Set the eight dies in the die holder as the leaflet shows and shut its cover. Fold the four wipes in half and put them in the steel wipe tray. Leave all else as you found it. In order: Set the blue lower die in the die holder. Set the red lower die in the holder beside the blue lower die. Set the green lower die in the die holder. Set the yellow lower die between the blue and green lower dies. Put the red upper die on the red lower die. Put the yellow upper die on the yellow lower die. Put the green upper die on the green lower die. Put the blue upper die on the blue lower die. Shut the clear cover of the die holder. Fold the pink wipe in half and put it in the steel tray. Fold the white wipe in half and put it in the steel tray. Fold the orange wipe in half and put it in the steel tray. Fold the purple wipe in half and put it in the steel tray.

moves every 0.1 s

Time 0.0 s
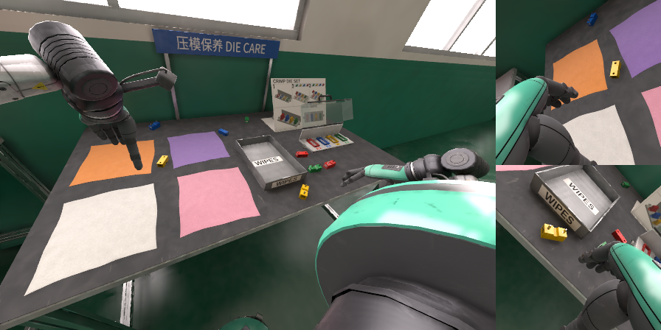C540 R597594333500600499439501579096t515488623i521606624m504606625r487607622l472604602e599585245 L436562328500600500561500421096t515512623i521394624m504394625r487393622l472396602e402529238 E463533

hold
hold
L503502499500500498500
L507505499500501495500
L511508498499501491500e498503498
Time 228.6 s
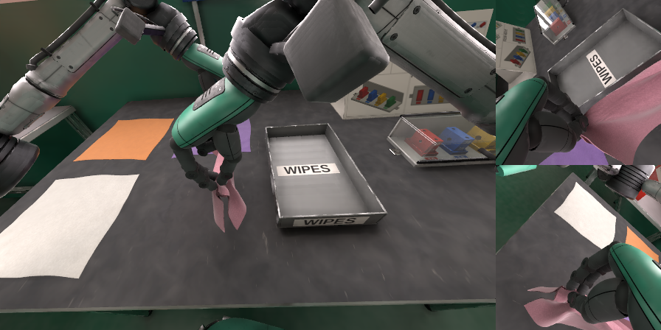C546 R484547287500600500400500499000t515542623i523554625m506553624r490543556l478542551e581536272 L482547335500600500400500498000t521446619i516438626m505459618r490457556l478458551e402533288 E512528

hold
hold
hold
hold
hold
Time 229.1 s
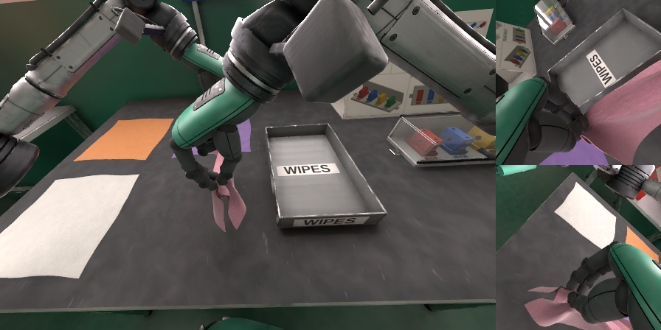C546 R484548287500600500400500499000t515542623i523554625m506553624r490543556l478542551e581536272 L482547335500600500400500498000t521446619i516438626m505459618r490457556l478458551e402533288 E512528

hold
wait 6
R504501503 L505501503
R509502506 L510502507
R514503510 L514504510
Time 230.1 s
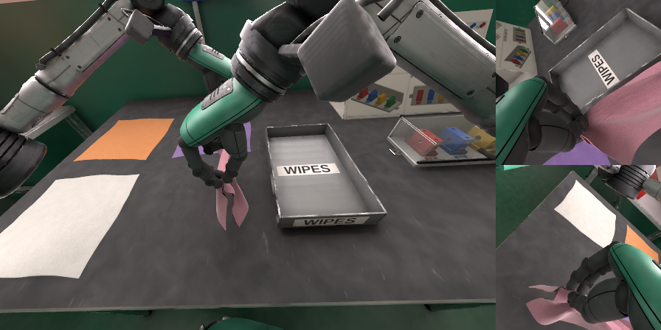C546 R487548288500600500400500499000t515542623i523554625m506553624r490543556l478542551e582537272 L485547337500600500400500498000t521446619i516438626m505459618r490457556l478458551e404533289 E512528

R516504512 L517504512e515497509
R517505512 L518505513e516497509
R518505512 L518504513e517498509
R518504513e511502494 L517504513
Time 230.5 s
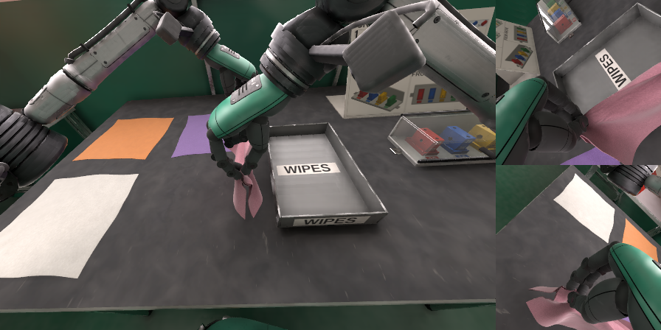C546 R494550293500600500400500499000t515542623i523554625m506553624r490543556l478542551e586539269 L492549343500600499400500499000t521446619i516438626m505459618r490457556l478458551e411531293 E512528

R518504513e511502494 L518504513
R518505511e510503493 L518505511
R519506509e511506492 L519507509
R519507506500500501500e513507490 L520507505501500501500
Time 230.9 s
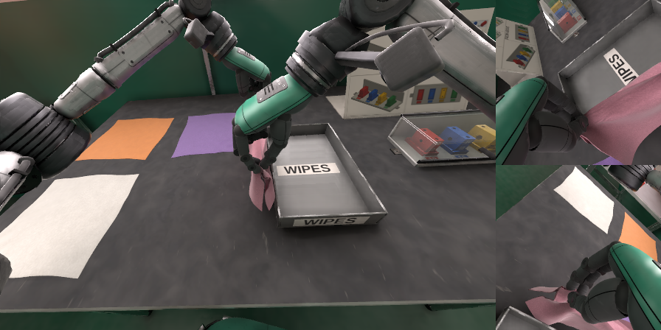C546 R502552298500600500400500499000t515542623i523554625m506553624r490543556l478542551e591541266 L500552348499600500400499499000t521446619i516438626m505459618r490457556l478458551e419531296 E512528

R520509503500500502500e515509488 L521509502500500502500
R520509501500500503500e516509487 L521508501500500502500
R520509500 L521509500500500502500
R521510500500499502500 L521509500501500502500
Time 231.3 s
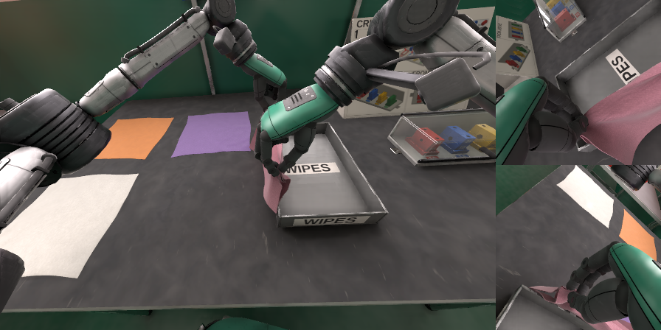C546 R510556299496600500400496499000t515542623i523554625m506553624r490543556l478542551e597544261 L509555348496600499400496499000t521446619i516438626m505459618r490457556l478458551e426531298 E512528

R521509500500500502500 L521509500501500502500
R520510500500500502500 L520510499500500503500
R519511500500500503500 L520512499500500503500
R519513500500500503500 L519513500501500503500
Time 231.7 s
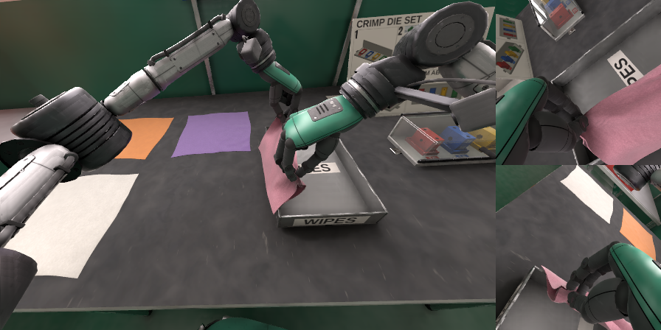C546 R518561299492600500400492499000t515542623i523554625m506553624r490543556l478542551e603548254 L517560348492600499400492499000t521446619i516438626m505459618r490457556l478458551e434532300 E512528

R518514500499500503500 L519514500501500503500
R518514500499500503500 L519513500500500503500
R518514500500500503500 L519513500500500503500
R518514500500500504500 L518514500500500504500
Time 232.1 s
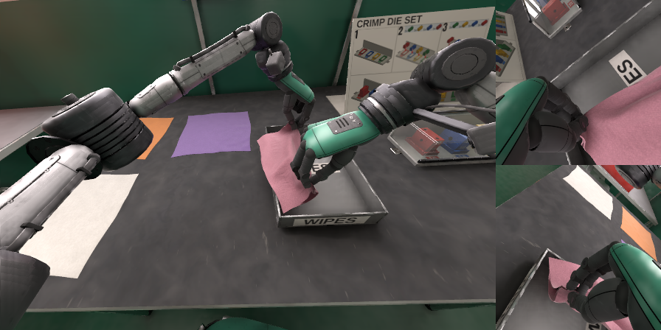C546 R526567299487599500401487499000t515542623i523554625m506553624r490543556l478542551e608552247 L525566348487599499401487499000t521446619i516438626m505459618r490457556l478458551e443532300 E512528

R517514500500500504500 L518515500500500504500
R518515500500500503500 L518515499500500503500
R518515500500500503500 L518514499501500503500
R517516500500500503500e508502484 L517514500501500503500
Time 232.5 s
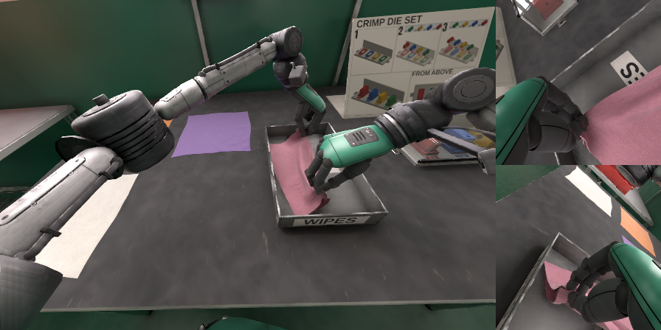C546 R533573299482598499402482499000t515542623i523554625m506553624r490543556l478542551e612555240 L532572348482598499402482499000t521446619i516438626m505459618r490457556l478458551e452533299 E512528

R516515500500500503500 L517514500500500503500
R514512500500500502500 L514512500
R510509500 L510509500501500501500
R505504500 L505504500
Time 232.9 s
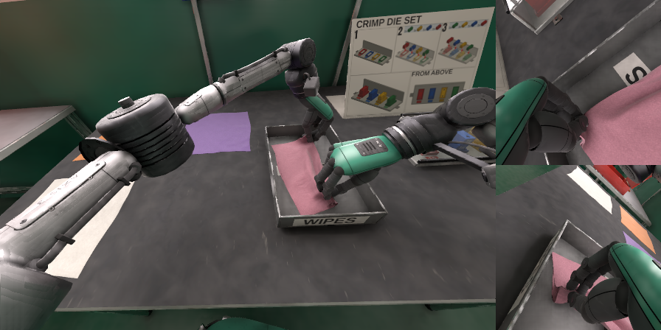C546 R538578299479598499402479499000t515542623i523554625m506553624r490543556l478542551e614556235 L537577348479598500402479499000t521446619i516438626m505459618r490457556l478458551e461534298 E512528

hold
hold
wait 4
R500500500500500498500 L500500500500500498500t499479487m500502498
R500500500500500494500t501510496i499495498m500497498r500499502l500499501 L500500500500500496500t497489493i504520492m500497501r500501502l500501501
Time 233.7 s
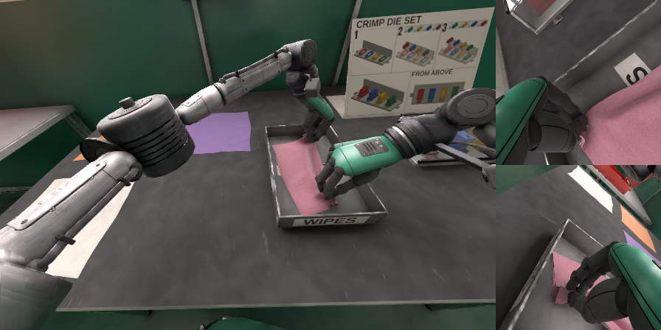C546 R538578299480598499402480499000t515542623i523554625m506553624r490543556l478542551e614556235 L538577348479598500402479498000t521446619i516438626m505459618r490457556l478458551e460534298 E512528

R500500500500500491500t500498500i500503500m500504500r500499504l501499503 L501501500500500493500t495508502i505510496m501485505r500503506l501501503e487503503
R500501500500500489500t500490501i500507500m500509501r500497507l501498507 L502501499500500491500t494523505i506501499m500481507r500503509l501502507
R501501500501500488500t500488502i500508501m500509502r500498508l500498505 L502501500500500491500t491526506i503499499m501479506l500502505
R503501500501500488500l500499502 L502501499500500491500t492524504i503497499m501483504l500501502
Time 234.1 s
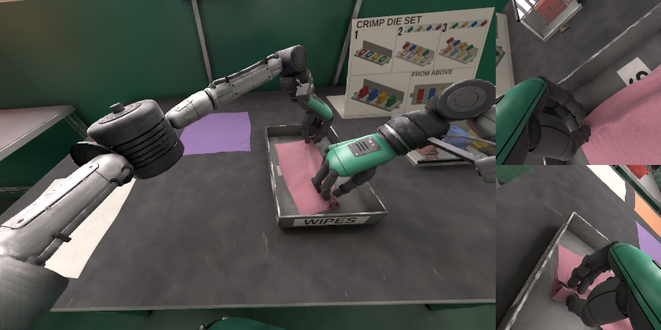C546 R539579299495600500400495499011t515535624i523560625m506561625r490540563l479540556e613554239 L539578349491600500400491498007t517463623i522439625m505442624r490460564l479460556e455537299 E512528

R504500499500500488500t500496501l500500502 L503501500500500490500t497510502i502497500m501492502r500500502l500500502
R505500499500500489500 L504501500500500490500t500501500i501499500m501499500
R506500500500500490500i500499500r500500501 L506500500500500491500t501497500m500503500
R508500500500500492500l500500501 L506500500500500493500t501497500l500500501
